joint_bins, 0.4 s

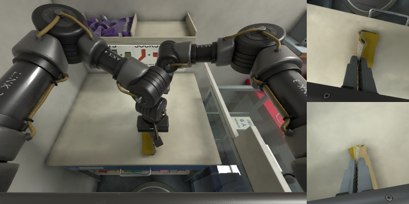R joints 95 6 -106 89 -63 -13 -4, 584 -3 318, 32 16 -94, -2 -98 -18, 4. L joints 101 -3 -108 120 -66 -1 30, 356 -3 317, 0 -4 -100, 2 100 -4, 4. Torso joints 803. Base. Head 0 52. Camera 126 -1 831, 62 0 -78, 0 -100 0

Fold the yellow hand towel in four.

117 146 121 137 139 117 115 0 111 115 123 105 135 115 118 0 128 128 128 128 128 128
